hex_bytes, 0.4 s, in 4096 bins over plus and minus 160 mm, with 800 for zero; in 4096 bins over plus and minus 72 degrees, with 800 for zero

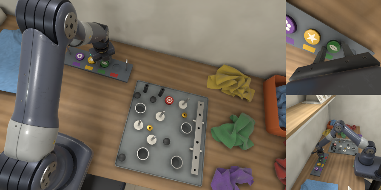R -120 784 495, 0 100 0, 86 0 51, 52. Base. Camera 812, 10 92 38, 99 -11 0

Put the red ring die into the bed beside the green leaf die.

7FA803798800800800866800800800
